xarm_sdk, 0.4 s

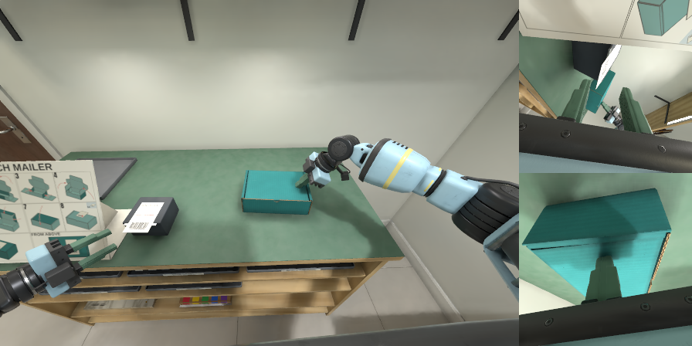R 591 -188 973, 20 45 -87, -98 11 -17, 0. L 405 384 980, 76 -59 -27, 32 -2 95, 40. Base. Head -4 40. Camera 137 -6 1420, 76 -6 -64, -7 -100 0
right.set_servo_cartesian([591.1, -187.5, 973.4, -168.8, 27.4, -91.2])
right.set_gripper_position(0)
left.set_servo_cartesian([404.8, 384.4, 979.8, 105.9, 9.6, 55.2])
left.set_gripper_position(312)
base.move(0.0, 0.0, 0.0)
head.move(-4.1, 40.0)

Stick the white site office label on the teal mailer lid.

right.set_servo_cartesian([591.1, -187.6, 968.1, -169.1, 27.1, -91.4])
right.set_gripper_position(4)
left.set_servo_cartesian([429.4, 369.8, 963.7, 106.0, 9.6, 55.3])
head.move(-4.3, 40.1)
